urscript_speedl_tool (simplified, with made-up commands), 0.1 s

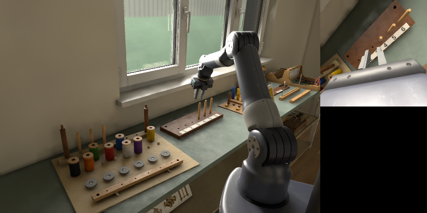R 219 453 1254, -9 94 34, 96 0 27, 22. Base. Camera 649, 0 38 92, 100 -1 0

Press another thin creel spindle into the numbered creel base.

speedl(in_tool([-0.072, -0.207, -0.122, 0.09, 0.10, -0.14]), a=5)
rq_move(183)
set_base([0.000, 0.000, 0.00])
